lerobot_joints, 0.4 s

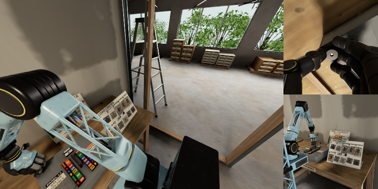R joints -17 36 12 100 -10 45 157, 668 296 115, 0 0 -100, -55 -83 0, 19, tips 0 -20 175, 30 12 176, 0 23 179, -30 11 176. Torso joints 526. Base. Camera -12 129 836, 44 -70 -56, -84 -54 0
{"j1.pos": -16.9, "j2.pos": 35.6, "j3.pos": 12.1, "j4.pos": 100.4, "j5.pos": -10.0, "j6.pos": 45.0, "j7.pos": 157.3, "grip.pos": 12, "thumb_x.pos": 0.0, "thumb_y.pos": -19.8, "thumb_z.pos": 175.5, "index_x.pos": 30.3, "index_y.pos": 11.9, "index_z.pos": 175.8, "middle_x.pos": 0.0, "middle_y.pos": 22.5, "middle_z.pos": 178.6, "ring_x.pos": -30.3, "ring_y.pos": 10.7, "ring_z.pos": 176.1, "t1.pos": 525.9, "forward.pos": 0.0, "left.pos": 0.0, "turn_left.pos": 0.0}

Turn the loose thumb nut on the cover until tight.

{"j1.pos": -15.7, "j2.pos": 35.8, "j3.pos": 13.7, "j4.pos": 100.4, "j5.pos": -11.4, "j6.pos": 45.2, "j7.pos": 155.6, "grip.pos": 14, "thumb_x.pos": 0.0, "thumb_y.pos": -21.1, "thumb_z.pos": 175.6, "index_x.pos": 30.3, "index_y.pos": 13.8, "index_z.pos": 176.6, "middle_x.pos": 0.0, "middle_y.pos": 23.6, "middle_z.pos": 178.6, "ring_x.pos": -30.3, "ring_y.pos": 11.7, "ring_z.pos": 176.1, "t1.pos": 526.6, "forward.pos": -0.2, "left.pos": 0.0, "turn_left.pos": 0.0}
